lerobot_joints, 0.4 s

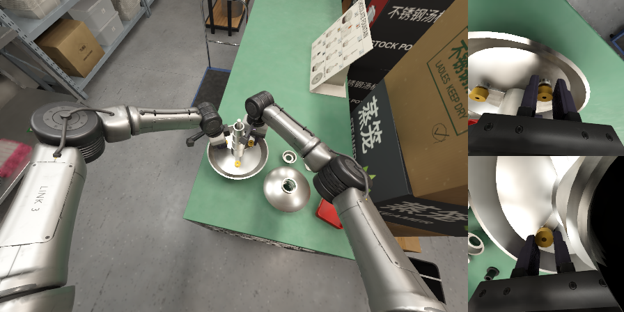R joints 62 8 -66 58 66 -96 -122, 599 -47 92, -18 5 -98, 25 97 0, 24. L joints 86 22 -115 81 93 -53 -15, 577 77 92, 6 -18 -98, 96 27 0, 24. Torso joints 468. Base. Camera 221 4 716, 43 3 -90, 6 -100 0
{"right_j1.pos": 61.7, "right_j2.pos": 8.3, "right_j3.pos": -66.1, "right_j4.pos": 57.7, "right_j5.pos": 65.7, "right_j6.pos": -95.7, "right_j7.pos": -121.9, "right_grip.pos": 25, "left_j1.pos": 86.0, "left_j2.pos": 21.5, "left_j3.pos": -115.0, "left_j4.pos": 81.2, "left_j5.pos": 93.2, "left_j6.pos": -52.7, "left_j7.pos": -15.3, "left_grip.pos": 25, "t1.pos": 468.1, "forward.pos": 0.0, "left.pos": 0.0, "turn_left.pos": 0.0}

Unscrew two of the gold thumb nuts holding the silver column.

{"right_j1.pos": 63.4, "right_j2.pos": 6.6, "right_j3.pos": -69.2, "right_j4.pos": 55.4, "right_j5.pos": 65.9, "right_j6.pos": -96.5, "right_j7.pos": -139.7, "right_grip.pos": 0, "left_j1.pos": 86.9, "left_j2.pos": 21.5, "left_j3.pos": -116.4, "left_j4.pos": 84.3, "left_j5.pos": 87.6, "left_j6.pos": -51.6, "left_j7.pos": 8.7, "left_grip.pos": 0, "t1.pos": 468.1, "forward.pos": 0.0, "left.pos": -0.1, "turn_left.pos": 0.0}
